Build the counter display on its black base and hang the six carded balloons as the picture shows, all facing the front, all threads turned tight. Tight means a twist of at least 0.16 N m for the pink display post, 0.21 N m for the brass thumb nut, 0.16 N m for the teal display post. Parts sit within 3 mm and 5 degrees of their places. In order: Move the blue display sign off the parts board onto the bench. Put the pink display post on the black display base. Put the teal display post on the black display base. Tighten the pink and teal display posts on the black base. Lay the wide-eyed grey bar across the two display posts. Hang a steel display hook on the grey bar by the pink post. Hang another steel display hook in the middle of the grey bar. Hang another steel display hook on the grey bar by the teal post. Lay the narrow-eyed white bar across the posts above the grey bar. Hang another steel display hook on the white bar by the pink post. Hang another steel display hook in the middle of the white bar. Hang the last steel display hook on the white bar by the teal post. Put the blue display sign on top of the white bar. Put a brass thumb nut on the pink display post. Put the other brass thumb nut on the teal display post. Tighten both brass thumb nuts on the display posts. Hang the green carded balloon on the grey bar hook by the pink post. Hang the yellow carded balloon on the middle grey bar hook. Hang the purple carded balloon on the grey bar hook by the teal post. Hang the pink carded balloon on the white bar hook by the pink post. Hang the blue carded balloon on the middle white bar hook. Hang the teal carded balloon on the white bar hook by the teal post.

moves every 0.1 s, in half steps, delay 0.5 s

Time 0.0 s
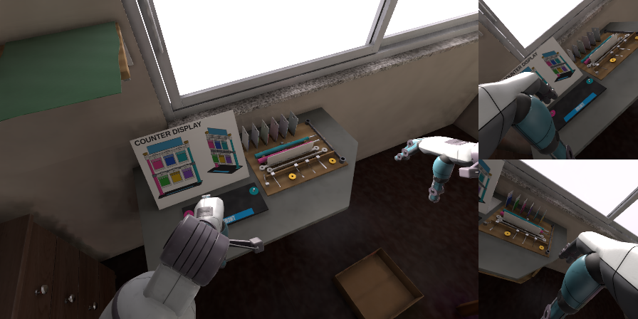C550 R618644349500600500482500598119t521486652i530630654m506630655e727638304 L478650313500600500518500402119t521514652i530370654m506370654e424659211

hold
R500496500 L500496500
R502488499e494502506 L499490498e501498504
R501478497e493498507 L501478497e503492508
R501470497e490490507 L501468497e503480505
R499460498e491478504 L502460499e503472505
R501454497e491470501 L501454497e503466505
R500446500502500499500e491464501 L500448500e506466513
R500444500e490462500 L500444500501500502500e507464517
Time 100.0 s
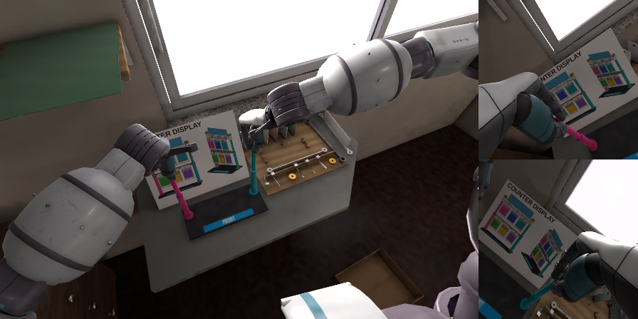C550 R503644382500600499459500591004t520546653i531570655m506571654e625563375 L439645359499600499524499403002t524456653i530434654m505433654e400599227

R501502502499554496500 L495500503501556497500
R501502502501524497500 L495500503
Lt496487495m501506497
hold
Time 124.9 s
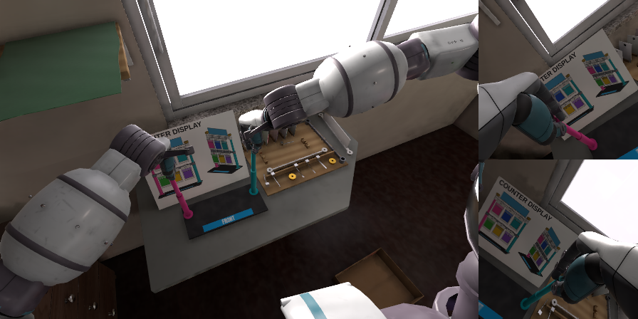C550 R502645382500600499466500594004t521545653i530568653m505571655e625563375 L439645359499600499516499401003t523456652i530434654m506431654e400600228

R503502501499558496500 L494498502501558497500
Rm500490495
R504500499501506497500t502514495i499498499m500489495 Lt497487495m501506497
R504500499i499498500 L497498502500500500500
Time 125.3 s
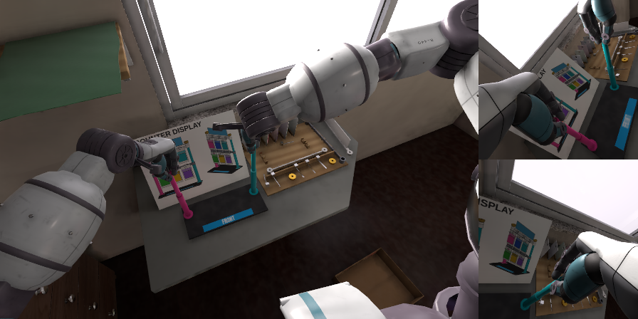C550 R502644382499600500521500598004t522545652i530568653m506572656e608562374 L439645359499600500462499408003t523455653i530433654m505431654e400599226

L497498502
Rt502513496m501490496 Lt496488496i500508497
Rt501506498i500499499m501496498 L497498502t498495499i500504499m500503499
Rt501500500i500500499m500501500 L496498505t500500501i500499500m500499500
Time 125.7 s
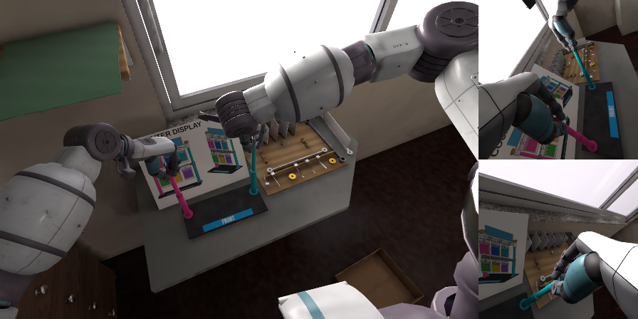C550 R502644383501600500546500589003t522546652i530567652m505571655e600562373 L438646358500600500440500420003t524455653i530433654m505431655e400600230

Rt500499500i500501500 L496498505t500501500
R503502501498498501500i500502500m500501500 L496498505500498500500m500499500
R503502498498476501500t500499500i500502500 L498500504500476500500t499501499i499499500m500499500
R503502498497446499500t500499500i500503500m500502500 L499500503498446501500t499501500i499499500m500498500
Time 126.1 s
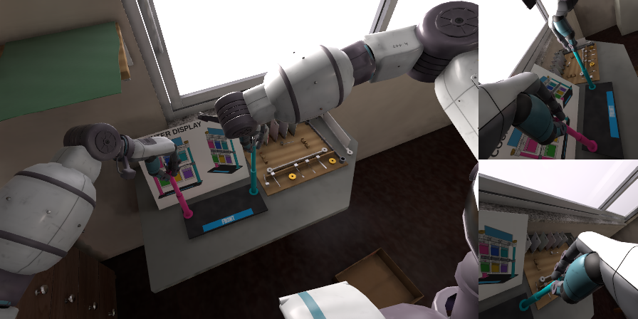C550 R502644383501600501546499589003t522546652i530566653m505571655e600562372 L438646359500600500439500420003t524456653i530433654m506431654e400600230

R505500497500424500500t500496500i500506501m500505500e573492508 L501500502498426501500t498505500i499494500m500494500
R503500498498420501500 L501500502500420500500t497506500i500493500m500493500
R502500496498420501500t499497499i500505500m500502499e589504510 L501500502500422500500i500492500
R502500499498420501500t500499500i500501500m500501500 L501502502500422500500t498501500i501497500
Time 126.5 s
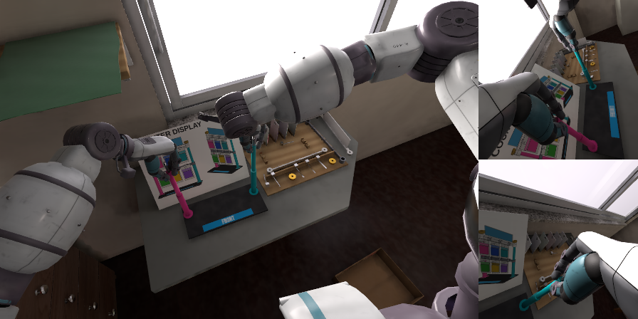C550 R502645383501600500541499591006t522544653i530568652m505573656e601562373 L438645359500600500444500417008t525458653i530430654m505430655e400600229

R502500499498416504500i500502500m500501499e594516507 L502502503501418502500t499498500
R503502498498412504500t500499501i500501502 L502502503499414503500
R503500498498410504500t499501501i500503502m501496500e588518501 L502498503499414503500t500497500i500501500m500503500e493506565
R504500499498416504500t499504500i500499501m501495500e570510496 L501500502498420501500t500495500i500504500m500506500
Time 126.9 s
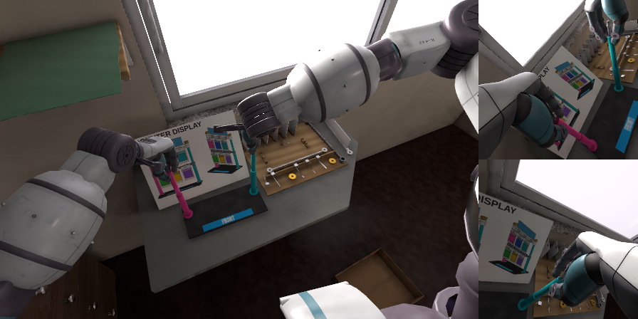C550 R503644382502600500490500599015t522540653i530574653m505577655e616562375 L438645360500600499494499400021t522464653i529423654m505423655e400599226

R501498502498422504500t500505500i500496500m500495500 L499498503499424503500
R500498500498426504500t500505500i500495500m500494500 L500502500497428502500t500496500i500504500m500506500
R500500500497428502500t500504500i500495500m500495500 L501500502497430502500t500501500i500504500m500506500
R501500502497430502500t500499500i499500500m500494500 L501500502495432503500i500504500m500506500
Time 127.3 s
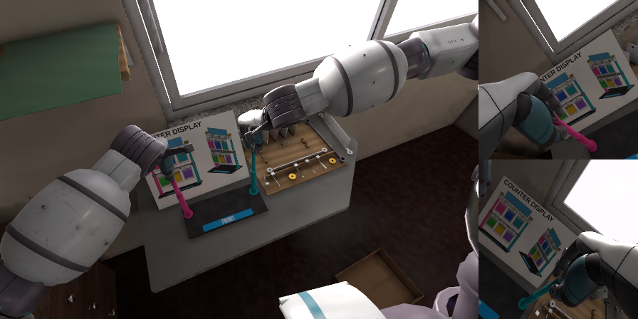C550 R503645382502600501436501577018t522539653i530576654m505577655e633565375 L438646360501600500551499414019t521462653i530422654m505423655e400601233

R501500502498432504500t500502499i500498499m500499499e516578516 L499500503495434503500i500505500m500501499e510508587
R501502502498446504500t500508498i500495498m500498499e510588515 L501502502496448501500i500505500
R501502502t500515496i500490497m500498498e507566510 Li500505500
R500500500500506500500t501517494i499488496m500496498e504518502 L502500499497508502500t501498500i500501500m501501500
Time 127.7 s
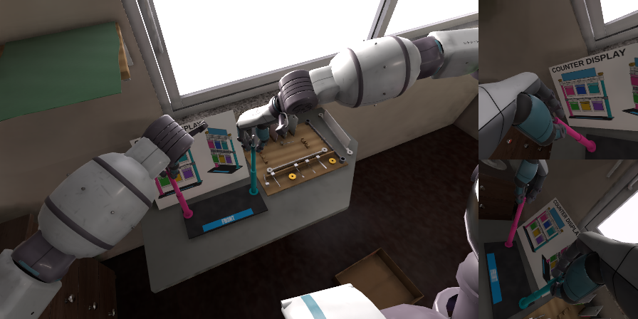C550 R503644382502600501406502534008t522543654i530573655m506570655e641569376 L438645360501600502587500450011t521459653i530427654m505430655e400603248

R499500498500540500500t500516495 L502500496498540501500t501492498i499503498m501504499
R496498498501560502500i499487496e496442491 L502500496497560499500t501487496i499506497m501506498
R497498499503568501500t501514496i499489497e485428488 L501502497499568498500t501486495i499508496m500507497
R496498501503570501500t503513496i500492497m501497499 L501502497502572499500t500486495i500510496
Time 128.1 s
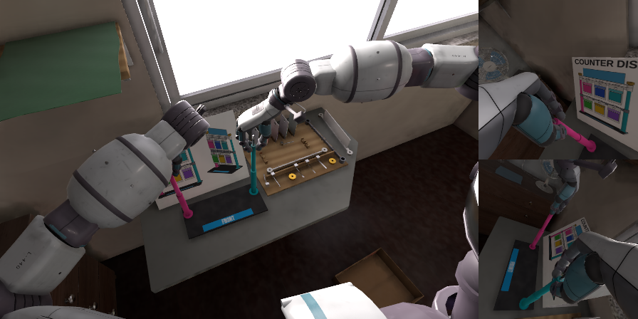C550 R504644382501600500400501499005t523545653i530572655m506568654e643583378 L438645361501600501599500483009t521460653i530432655m505430655e402604260

R496500501502572499500t504512497i499494498e465454495 L501500497502574499500t500486496
R498500501500576500500 L499500498501576497500
R497500502502582499500t507514496i499494498m500495498 L498502497501580497500i499508497
R497500502502586499500t509515495m500493497e423468497 L498502497502586496500t499487496
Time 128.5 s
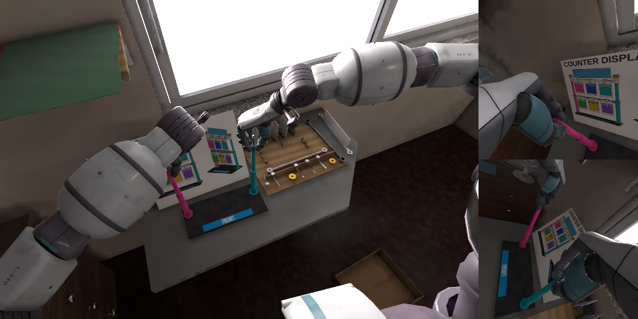C550 R503644382501600500406501535004t519545653i530570655m505569654e643575377 L438645361500600499586500450005t523457652i529433654m506431655e400603250

R498500504503586498500t508517494i499494497m500491496 L496500498502586496500
R498500504503584498500i499495498m501491496e411472493 L493500497502582496500
R499498506501580497500t506515495 L494500499502578496500
R502498506501578497500i499497499m501490496e417488491 L494500499501578497500
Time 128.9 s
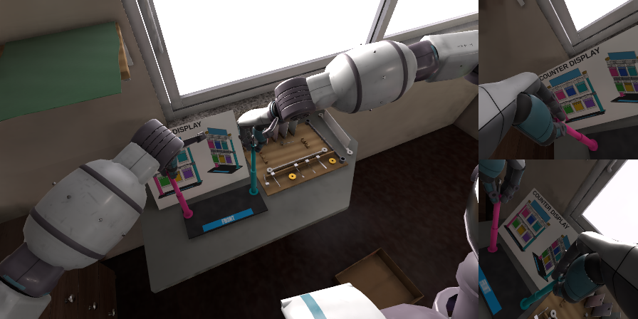C550 R503644382500600499437501578004t517545653i530568654m506571655e634568376 L439645360499600499548499412003t523456653i530434654m505432654e400601234

R503500505501580497500 L494500499501580497500
R503500505501582497500t503515495m501488495e417500488 L493498500501580497500t497487496
R504498502499564496500i500501500 L494498502501562497500
R506498501499534496500 L494498502501532497500
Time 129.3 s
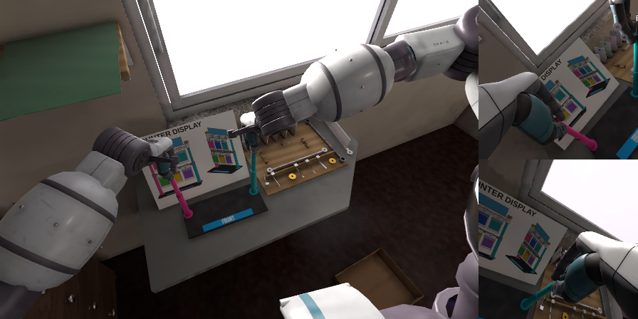C550 R502645382500600500490500600002t521546653i530565653m505572656e617564375 L439645359499600500492499400003t524456653i530433654m505432654e400599226

R506498498 L497498502499510498500
Rt501514495i500503501m501487494 L498498501t494489496i500510496
hold
hold
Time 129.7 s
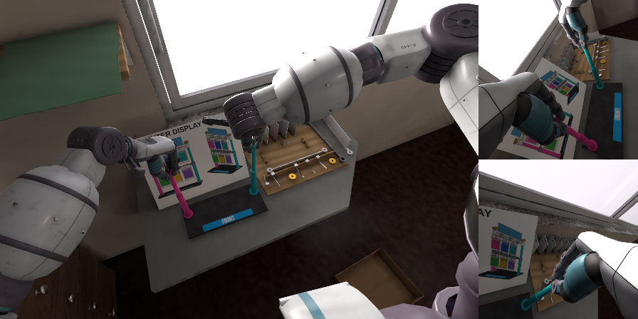C550 R501645383500600500542500591000t523547652i529562651m505573656e602564373 L438646359500600500443500418003t524455652i530432654m505432654e400600229

Lt497495499i499504499m501503499
Rt500514495m501487494 L498498504t500501500i499499500m500501500
Lm500499500
L498498504500498500500i500499500
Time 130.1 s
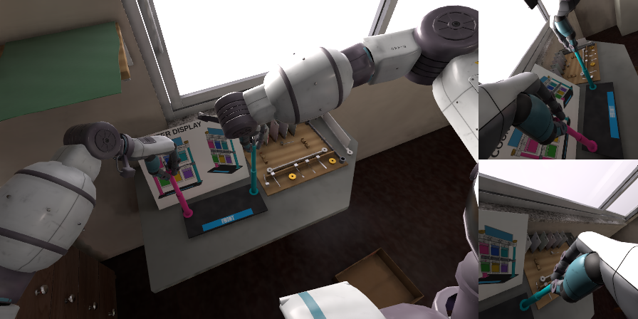C550 R502645383501600500546499589000t523547652i530563652m505572656e600564373 L438646359500600500439500420002t524455652i531433654m505432654e400600230

L498500501500478500500t499501500i500499500m500498500
L498500501498448501500t499501500i500498500m500498500
Rt499514495i500503501m502487493 L501500502498428501500t498505500i500494500m500494500
L501500502500422500500t497507500i499492500m500492500
L503500501500422500500t497507500i499492500
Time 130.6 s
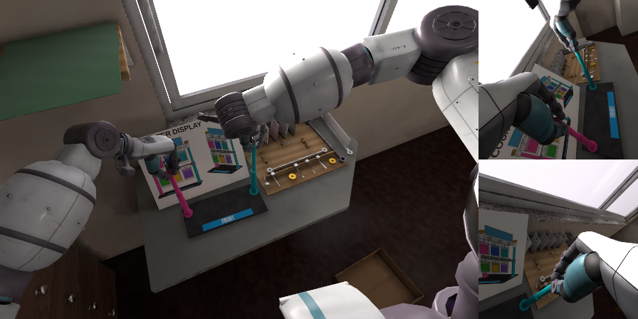C550 R502645383501600500546499589000t523547652i530563652m504572656e600564373 L438645360500600500440500420006t525457653i530431654m505431655e400600231

L504500499501422502500t498503500i500497500
L506500501501420502500t499499500m501499500
L504500502499416503500t499497500i500502500e495506547
L504500502498410501500t499498500m500503500
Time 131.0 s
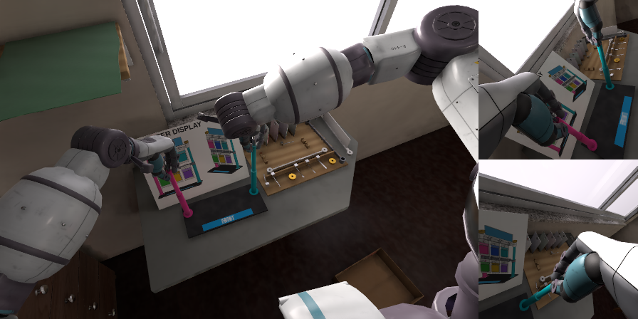C550 R502645383501600500546499589000t523547652i530563652m505572655e600564373 L437646360500600499479499402016t524461653i530425654m505426655e400599226

Rt498514495i500504502m501486493 L503498505498402504500t500496500i500505500m500506500e495508593
L504500502497394502500t500496500i500505500
L502496503498388504500i500505500m500506499
L504498502495392503500t500496500i500505500m500506500
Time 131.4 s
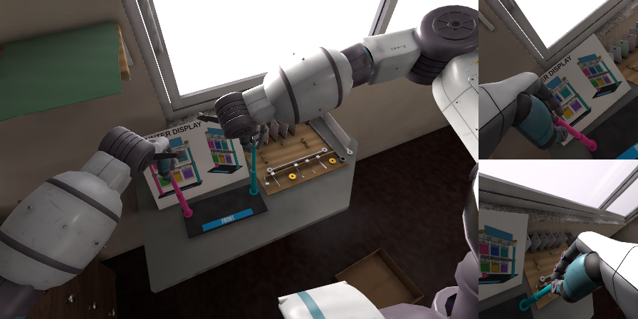C550 R502645383501600500546499589000t523547652i530563652m505572655e600564373 L438646360501600500535499406021t522463653i530422655m506422655e400600230

R503500501503500501500t500515495i499497498m502492497 L497498495498496501500t500499500i500499500m500497500
hold
L502500499m500495499
hold
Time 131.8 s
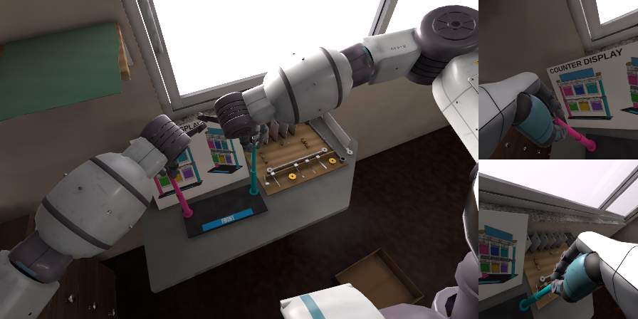C550 R502645383501600499547500589000t523547653i530564652m505571655e600564373 L439645362503600503585499448012t521459653i530427655m506428655e400602248

hold
hold
Lm500501500
hold
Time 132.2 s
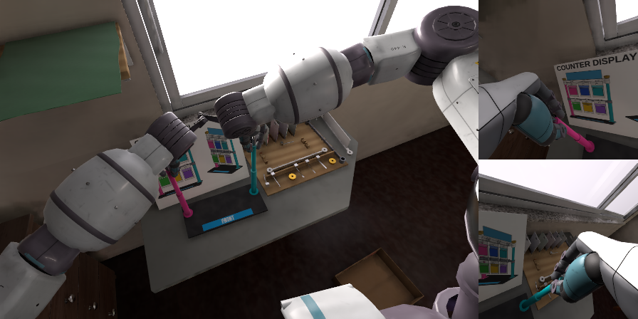C550 R502645383501600501547499588002t523547653i529565653m506571655e600564373 L438645361502600503586499449013t522459653i530426655m506425655e400602248

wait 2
L500500500498512501500t500501500i500499500m500499500
L500500500497524502500t500502500i500498500m500498500
L502498499497528502500
L501498497498526504500t500498500i500502500m500502500
L502500499499518503500t500495500i500505500m500504500
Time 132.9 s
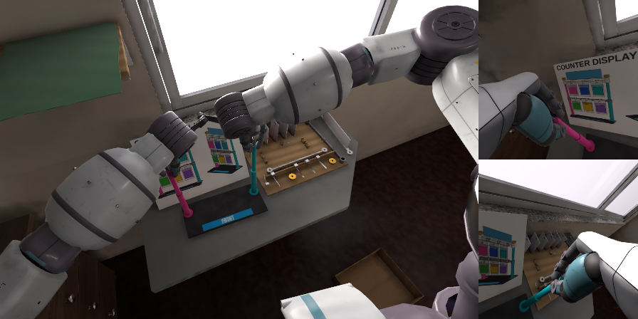C550 R502645383501600501547499588002t523546653i529565652m506571655e600564373 L438645361502600502586499449013t522459653i530426655m506426654e400602248

Li500505500m500504500
Lt500501500i500506500m500505500
Lt500501500i500501500m500505500
Lm500505500
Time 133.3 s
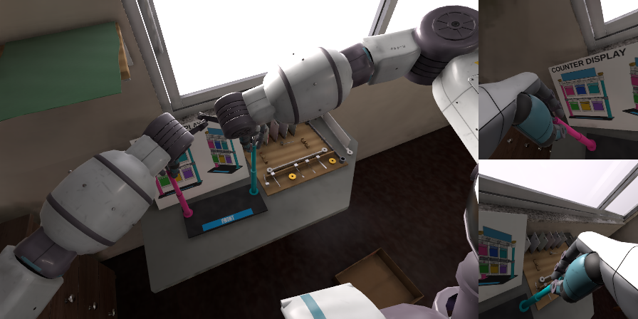C550 R502645383501600501547499588002t523547653i529565652m506571655e600564373 L438645361501600500578499437016t521460653i530424655m506424654e400602244

L500502500499508498500i500499499m500505500
L502502499499542498500t501494498i500506498m500501499
L501500497500578500500t501490497i500509497m500501498
L499500496502592499500t501489497i500510497m501501498
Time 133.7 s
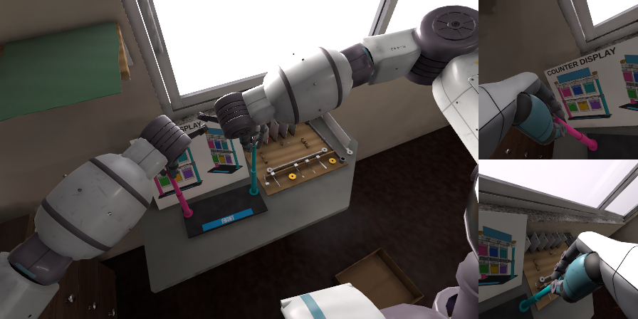C550 R502645383501600501547499588002t523546653i529565652m506571655e600564373 L438645361500600500574500432009t521458653i530429655m506429654e400602243

L501498497503592498500t500489497i499510497m501502499
L499498498503586498500t498489497i499512497m501503499
L499496498503584498500t497488496i499513496
L499496498501582497500t496488496i499514495
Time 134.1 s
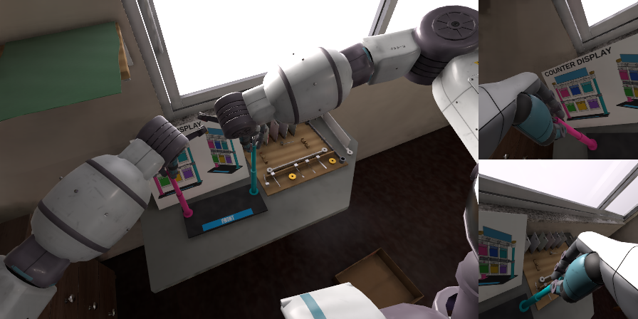C550 R502645383501600501547499588002t523546653i529565652m506571655e600564373 L438645361500600498560499420006t522457653i530429655m505433654e400601236

L500496500501582497500i499515494
L500496500501580497500t493489496m500501499
L501494502501566497500t492492497i499514495
L501494502501538497500t491491496i499516494m500499500
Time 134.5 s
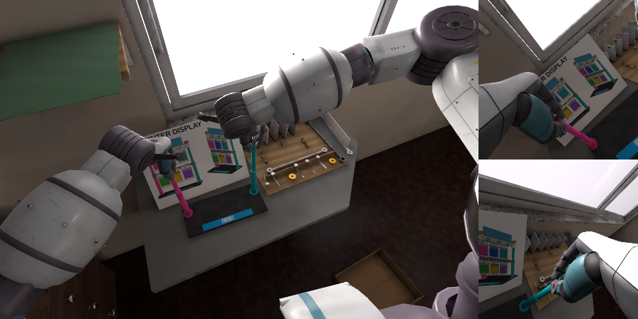C550 R502645383501600501547499588002t523546653i529565652m506571655e600564373 L438645360498600499501499400003t526455653i530429655m506434653e400599226

Lt490491496
Lt489491496
L503494501
R502500499498490501500t499508497i500497499m500495498 L503494501500492500500t494495498i499509497m500499500
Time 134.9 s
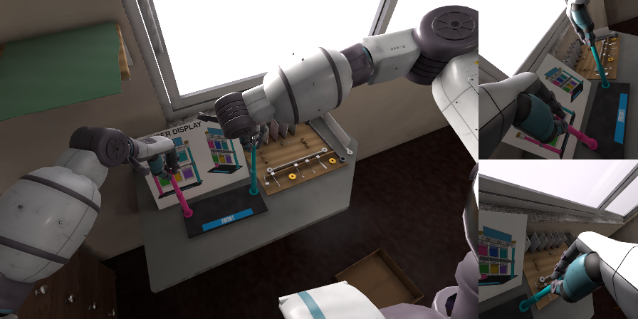C550 R502645383501600501547499588002t523546653i529565652m506571655e600564373 L438646360499600500448499415000t528453652i530429655m506436653e400600230

R502500499498472501500t500501500i500499500m500499500 L503494501498474501500t499500500i500501500m500499500
R502498499498466501500t500499500i500501500m500501500 L503496501498468501500t500501500i500499500
R502500499498476501500 L503496501501478502500i500499500m500499500
Rt499500500i500502500m500501500 Li500499500m500499500
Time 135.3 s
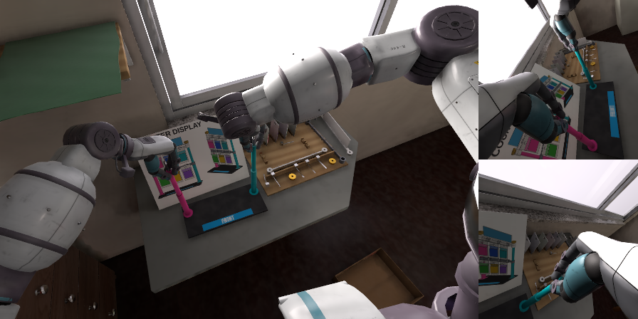C550 R502645383501600501547499588002t523547653i529565652m506571655e600564373 L437646360500600500440500420000t528452652i531429655m506436652e400601231

Rt499500500m500502500 Lt500500499i500499500m500499500
R501500497t499496499i500505500m500505499 Lt500503499i500495499m500495499
Rt498491499i500512501m501510499 Lt496510500i499490499m500487500
Rt497490499m500507499 Lt493513501i499492499m501484501
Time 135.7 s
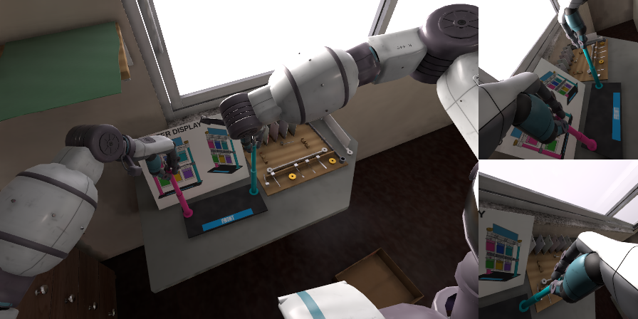C550 R502644383501600501532499595005t524544653i530566653m505572656e604564374 L438645360500600499453499412003t529455652i531428656m506435653e400600228

Rt498494501i500508502 Lt494508502i499496500
R500490500t499499501 L500502500500486500500t496502501i500501500m500496501
R500470500m500499500 L500502500500456500500t499498500
R500450500e508466490 L502500499498432501500t499498500i500501500m500502501
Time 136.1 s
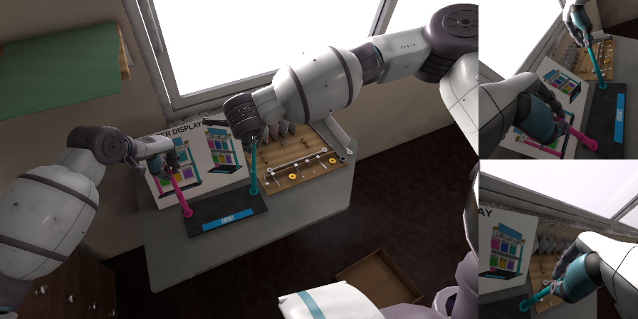C550 R502644383501600501530499595010t524542653i530570653m505575655e605564374 L438645360499600500455500411008t529457652i531425655m505432652e400600228

R501436497 L503498501500422500500
R502430499500498500500m500499500 L504492502500430500500
R508436502500492500500t500501500i500499500 L501474502501458502500
R521450505500486500500 L501450502
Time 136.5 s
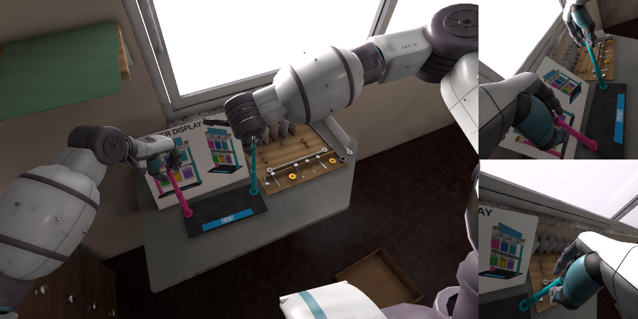C550 R502643383501600500530499595025t522535653i530580655m505581654e605563374 L438645360499600500461500408027t522466653i530419655m506418654e400600227

R539468508500476500500 L500432500
R556490511500466500500e589494503 L499426496500502500500
R564508520500460500500 L491430487500508500500
R564520527500460500500 L477438472503516501500
